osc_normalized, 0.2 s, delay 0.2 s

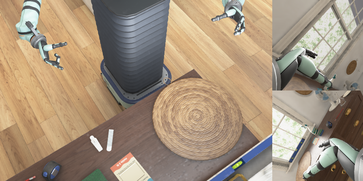R 208 -448 203, 68 73 5, 69 -61 -39, 61, tips 13 -10 103, 13 89 104, 5 36 66. L 507 85 323, 12 -99 10, -97 -14 -21, 81, tips 13 10 103, 18 -89 104, 3 -89 105. Camera 918 -535 1092, -41 24 -88, 54 84 -3

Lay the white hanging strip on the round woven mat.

[0.094, -0.004, -0.036, -0.031, 0.068, -0.075, -0.17, 0.001, 0.049, -0.015, -0.003, -0.050, -0.015, 0.000, 0.000, 0.000, 0.000, 0.000, 0.000, 0.000, 0.000, 0.000, -1.00, 0.000, 0.000, 0.000, 0.000, 0.000, 0.000, 0.000, 0.000, 0.000]
